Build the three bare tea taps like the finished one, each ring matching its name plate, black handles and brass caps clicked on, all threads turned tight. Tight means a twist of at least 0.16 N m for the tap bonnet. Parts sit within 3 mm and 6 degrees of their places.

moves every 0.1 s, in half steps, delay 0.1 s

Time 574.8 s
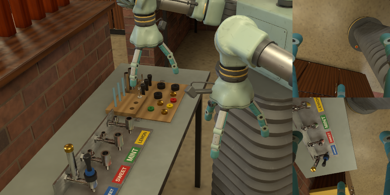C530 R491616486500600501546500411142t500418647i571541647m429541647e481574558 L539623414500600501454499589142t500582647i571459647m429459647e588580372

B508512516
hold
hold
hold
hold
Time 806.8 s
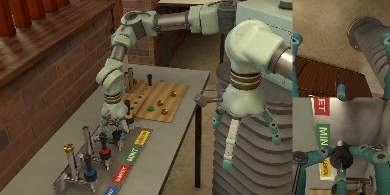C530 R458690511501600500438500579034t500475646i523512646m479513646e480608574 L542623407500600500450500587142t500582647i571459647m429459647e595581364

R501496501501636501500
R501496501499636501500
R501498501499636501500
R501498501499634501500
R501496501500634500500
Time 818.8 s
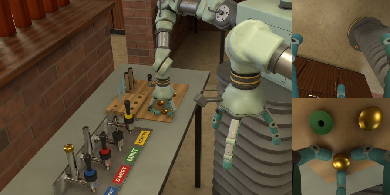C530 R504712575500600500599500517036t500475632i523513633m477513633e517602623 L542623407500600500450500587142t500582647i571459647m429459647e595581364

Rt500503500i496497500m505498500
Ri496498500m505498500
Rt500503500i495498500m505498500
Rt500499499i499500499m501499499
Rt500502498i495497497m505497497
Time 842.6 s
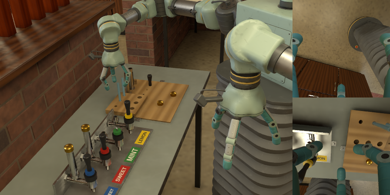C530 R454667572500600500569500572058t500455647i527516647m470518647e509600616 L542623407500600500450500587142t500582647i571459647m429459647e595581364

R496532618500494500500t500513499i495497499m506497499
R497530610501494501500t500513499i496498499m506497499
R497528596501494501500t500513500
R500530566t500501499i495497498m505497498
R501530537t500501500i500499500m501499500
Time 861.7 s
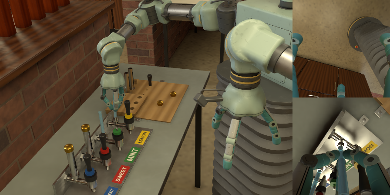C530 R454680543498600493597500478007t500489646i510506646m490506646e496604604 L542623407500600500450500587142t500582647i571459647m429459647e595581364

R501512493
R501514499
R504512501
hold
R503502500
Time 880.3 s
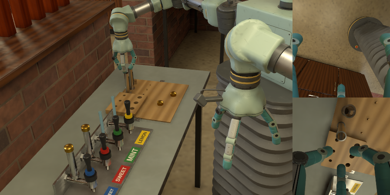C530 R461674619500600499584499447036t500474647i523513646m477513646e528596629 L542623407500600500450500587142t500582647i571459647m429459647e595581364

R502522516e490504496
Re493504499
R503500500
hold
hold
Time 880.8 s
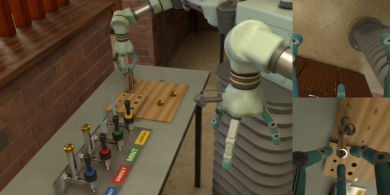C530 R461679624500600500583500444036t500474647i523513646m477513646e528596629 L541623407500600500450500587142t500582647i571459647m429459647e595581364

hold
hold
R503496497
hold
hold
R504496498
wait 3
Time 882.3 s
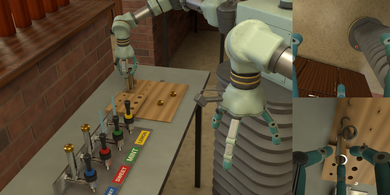C530 R461686624500600500583500444036t500474647i523513646m477513646e526597627 L542623407500600500450500587142t500582647i571459647m429459647e595581364

R503568500
R503546500
hold
R503506500
hold
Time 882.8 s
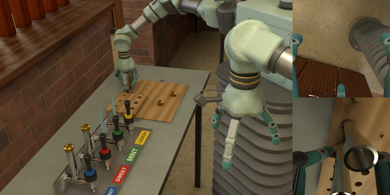C530 R461700624500600500583500444036t500474647i523513646m477513646e519600624 L541623407500600500450500587142t500582647i571459647m429459647e595581364

hold
hold
Rt500504500i497498500m503498500
Rt500505500i496498500m504498500
Rt500505500i496498500
Rt500505500i496498500m504498500
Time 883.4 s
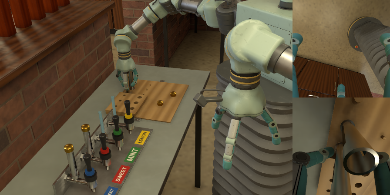C530 R461700624500600500583500444030t500478647i520512646m480512646e519600624 L541623407500600500450500587142t500582647i571459647m429459647e595581364

Rt500505500i496498500m504498500
Rt500505500i496497500m504498500
Rt500505500i496497500m504498500
Rt500503500i496497500m504498500
Rt500504498i495497498m505497498
Rt500513493i484491490m516491490
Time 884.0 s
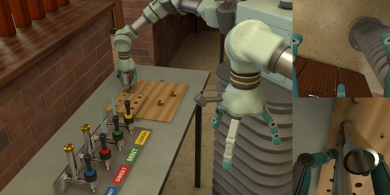C530 R461700624500600500583500444020t500483647i516509647m484510647e519600624 L542623407500600500450500587142t500582647i571459647m429459647e595581364

Rt500521488i475485482m525485482
Rt500523486i472484479m527484480
R503492500t500522487i473485480
R503476497
R503452497
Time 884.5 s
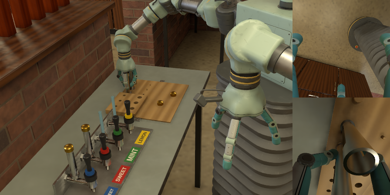C530 R461700624500600500583500444016t500485646i514508646m486508646e519600624 L541623407500600500450500587142t500582647i571459647m429459647e595581364

R501424496i474484481
R501404487
R496404455
R489414418
R483428390
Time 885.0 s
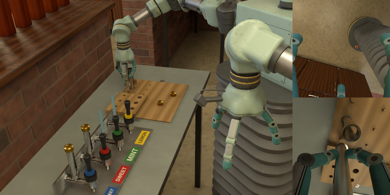C530 R461686622499600500583500444016t500485646i514508646m486509646e525597627 L542623407500600500450500587142t500582647i571459647m429459647e595581364

R480432379
R479436376
R481436377
R482436379
R482438376
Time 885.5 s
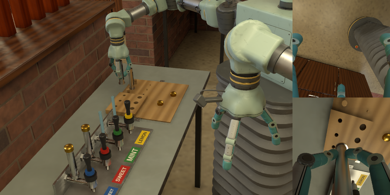C530 R457672597500600500583500444016t500485646i514508646m486509646e521597625 L541623407500600500450500587142t500582647i571459647m429459647e595581364

R481440375
R481440375e426498447 Le499500501
R481442375
R481442375
R482444373
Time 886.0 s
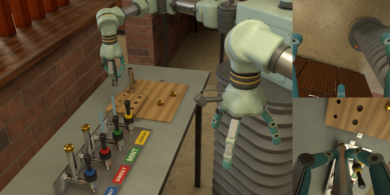C530 R453660571500600500583500444016t500485646i514508646m486508646e508597616 L541623407500600500450500587142t500582647i571459647m429459647e595581364

R482446373
R481458372
R481472369
R479486365
R479492365
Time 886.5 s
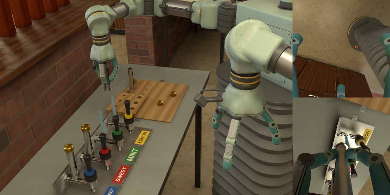C530 R448650544500600500583500444016t500485646i514508646m486508646e492595599 L542623407500600500450500587142t500582647i571459647m429459647e595581365

R481498375
R484500392
R491512425
R496520455
R500520483
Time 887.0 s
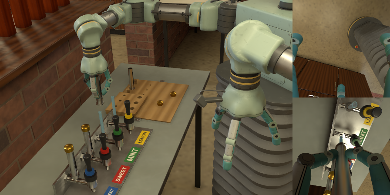C530 R444650518500600500583500444016t500485646i514508646m486508646e481595579 L541623407500600500450500587142t500582647i571459647m429459647e595581365

hold
hold
hold
hold
R503498500
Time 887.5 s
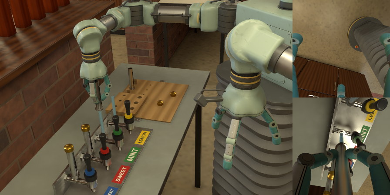C530 R444653516500600500583500444016t500485646i514508646m486508646e480596577 L542623407500600500450500587142t500582647i571459647m429459647e595581364

R503500500
R504508501
R504518501
R501520501
R501520501
R503532500
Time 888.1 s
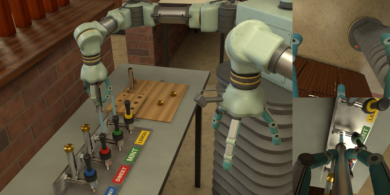C530 R444656516500600500583500444016t500485646i514508646m486508646e480598577 L542623407500600500450500587142t500582647i571459647m429459647e595581364

R503552500
R503568500
R503576500
R503576500
R503574500
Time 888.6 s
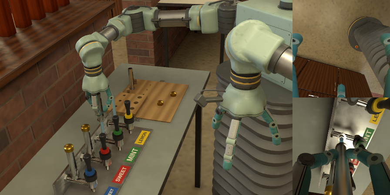C530 R444667516500600500583500444016t500485646i514508646m486508646e480604577 L542623407500600500450500587142t500582647i571459647m429459647e595581364

R504554501
R503532500
hold
R503500500
hold
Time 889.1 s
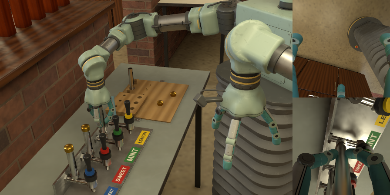C530 R444679516500600500583500444016t500485646i514508646m486508646e481610576 L542623407500600500450500587142t500582647i571459647m429459647e595581364

hold
hold
hold
R501496501
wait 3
R503500500
R503504500
R503510500
R501508499
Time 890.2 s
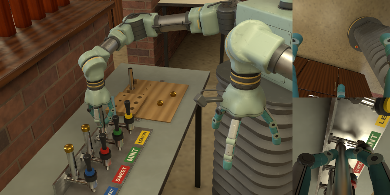C530 R444679516500600500583500444016t500485646i514508646m486508646e481610576 L542623407500600500450500587142t500582647i571459647m429459647e595581364

R503504497
R504498498
R507498501
R506498505
R502498507
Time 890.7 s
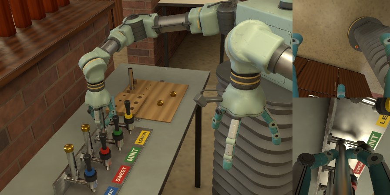C530 R444680516500600500583500444016t500485646i514508646m486509646e481611576 L542623407500600500450500587142t500582647i571459647m429459647e595581364

R499496504
R497496500
R500498497
R503502497
R506512500
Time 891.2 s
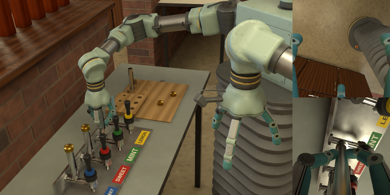C530 R444680516500600500583500444016t500485646i514508646m486509646e481611576 L542623407500600500450500587142t500582647i571459647m429459647e595581364

R504520501
R504516501
hold
hold
R503498500
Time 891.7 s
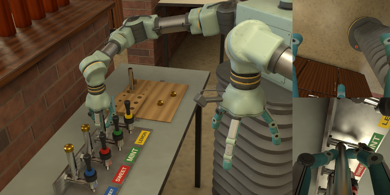C530 R444684516500600500583500444016t500485646i514508646m486509646e481612576 L542623407500600500450500587142t500582647i571459647m429459647e595581364

hold
hold
hold
R501500501
hold
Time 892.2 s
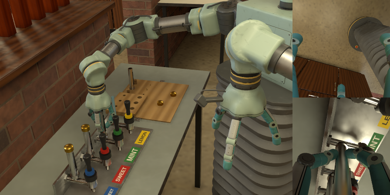C530 R444684516500600500583500444016t500485646i514508646m486509646e481612576 L542623407500600500450500587142t500582647i571459647m429459647e595581364

hold
Rt500516491i479488486m520487487
R501498501t500506497i492496496m507495496
R501496501t500499500i501500500m499500500
R501492501t500498500i502501500m499501500
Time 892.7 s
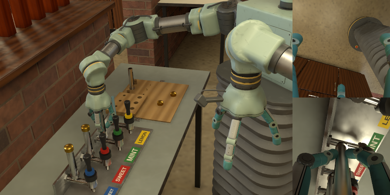C530 R444684516500600500583500444017t500484646i514509646m485509646e481612576 L542623407500600500450500587142t500582647i571459647m429459647e595581364

R503476500t500497500i503501500m498502500
R503454500t500496500i503502500m497502500
R503422500t500492500i506504500m493504500
R504400501m495503500
R503382500
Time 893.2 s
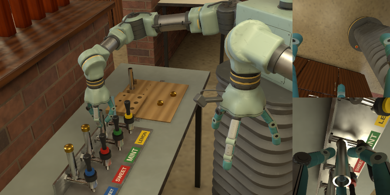C530 R444675516500600500583500444030t500477646i520512646m480512646e481609576 L542623407500600500450500587142t500582647i571459647m429459647e595581364

R504378507t500498500m498501500
R511410544
R519450584
R526486618
R528498631
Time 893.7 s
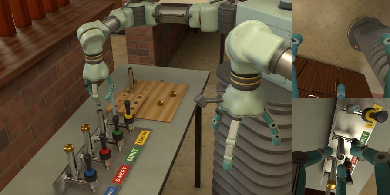C530 R445657525499600500583500444036t500474646i522513646m477514646e483599583 L542623407500600500450500587142t500582647i571459647m429459647e595581364

R528502634
R529504632
R529506629
R529510627
R529514627
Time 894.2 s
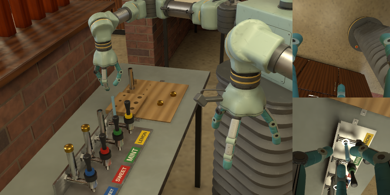C530 R450658553500600500583500444037t500474646i522513646m477514646e496598604 L542623407500600500450500587142t500582647i571459647m429459647e595581364

R528516628
R529518629
R529520629
R528520628
R528522628
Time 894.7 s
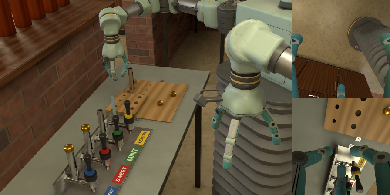C530 R455663581500600499583500444037t500474646i522513646m477514646e512598619 L542623407500600500450500587142t500582647i571459647m429459647e595581364

R528522625
R528524625
R528524625e549500524 Le497502500
R529526627
R529528627
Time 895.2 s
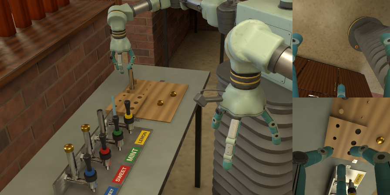C530 R460668608500600500583500444037t500474646i522513646m477514646e526596627 L542623407500600500450500587142t500582647i571459647m429459647e595581364

R529528624
R526528615
R521526600
R515528569
R511530541
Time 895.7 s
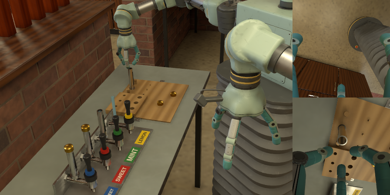C530 R465675633500600499583500444037t500474646i522513646m477514646e533596630 L542623407500600500450500587142t500582647i571459647m429459647e595581364

R506522517
hold
hold
hold
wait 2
R503496497
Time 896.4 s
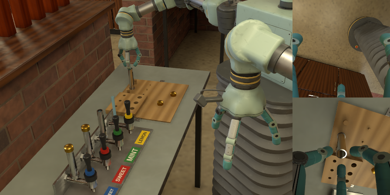C530 R465679636500600500583500444037t500474646i522513646m477514646e532596630 L542623407500600500450500587142t500582647i571459647m429459647e595581364

hold
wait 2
R503508497i500499500
R503522497t500504499i495497498m504497498
R503548497t500499500i500499500m499500500
R503570500t500504499i494496498m506496498
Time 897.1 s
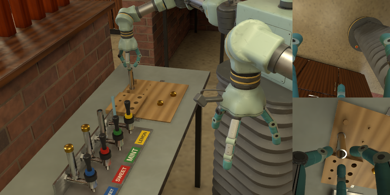C530 R465680636500600500583500444035t500475646i522513646m478513646e532596630 L542623407500600500450500587142t500582647i571459647m429459647e595581364

R503584500t500498501i502501501m499501501
R503586500m499501501
R503568500
R503546500
hold
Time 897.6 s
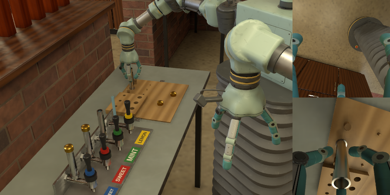C530 R465697636500600500583500444034t500474647i521512646m478513646e524599627 L541623407500600500450500587142t500582647i571459647m429459647e595581364

R504506498
hold
hold
hold
Rt500504500i497498500m503498500
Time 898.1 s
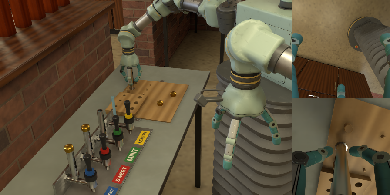C530 R465700636500600500583500444035t500474647i522512646m478513646e522600626 L542623407500600500450500587142t500582647i571459647m429459647e595581364

Rt500505500i496498500
R503496500t500505500m504498500
Rt500505500i496498500m504498500
Rt500505500i496498500m504498500
Rt500505500i496498500m504498500
Rt500505500i496498500m504498500
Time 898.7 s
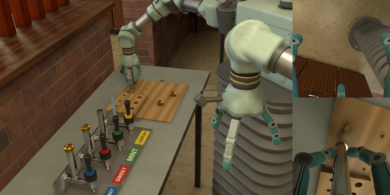C530 R465700636500600500583500444023t500481647i517510646m483510646e522600626 L542623407500600500450500587142t500582647i571459647m429459647e595581364

Rt500500499i501500500m504498500
Rt500504498i495497498m504497498
Rt500513493i484490491m515491491
Rt500518491i478487486m519488487
Ri479488487
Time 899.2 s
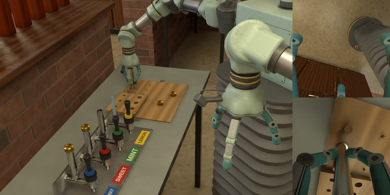C530 R465700636500600500583500444017t500484646i515509646m486508646e522600626 L542623407500600500450500587142t500582647i571459647m429459647e595581364

R501492499m518489489
R501476499m518490489
R501454499
R503426497e534492516
R503406491e542492520
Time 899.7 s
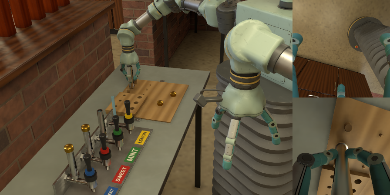C530 R465696636500600500583500444016t500484646i514509646m486508646e524599626 L541623407500600500450500587142t500582647i571459647m429459647e595581364

R497406459t500518490i478487485m521488486
R492420421t500521489i475485483m523487484
R487434391t500523487i473484480m526485482
R484440380
R485442379
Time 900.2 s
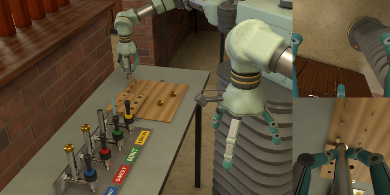C530 R464679623499600500583500444016t500485646i514509646m486508645e531597630 L542623407500600500450500587142t500582647i571459647m429459647e595581364

R485444379i473483480
R487444377
R485446379
R485448376
R485450376
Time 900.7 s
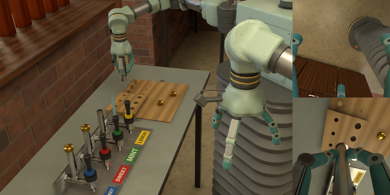C530 R460668597500600500583500444016t500485646i514509646m486508645e525596627 L542623407500600500450500587142t500582647i571459647m429459647e595581364

R484450375
R485450376
R485452376
R485454376
R485456373e419492432 Le496500502
